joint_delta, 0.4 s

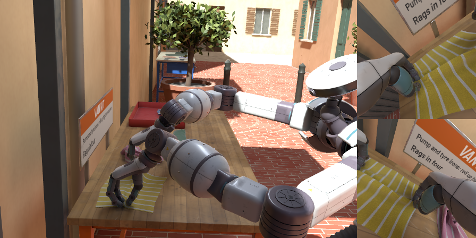R joints 133 34 -93 95 59 -74 70, 885 -67 904, 4 0 -100, 100 -6 4, 0, tips 22 53 150, 29 69 153, 6 68 153. L joints 117 42 -74 92 56 -73 46, 909 177 869, 1 1 -100, -100 6 -1, 5, tips 22 -48 151, 30 -72 153, 6 -76 154. Torso joints 266. Base. Camera 758 1289 1459, -1 -97 -26, -100 0 4

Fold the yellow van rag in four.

Rt501505498i500494498m500500500 L496503500507483510508495t500497499i500502499m500502499 B500500500
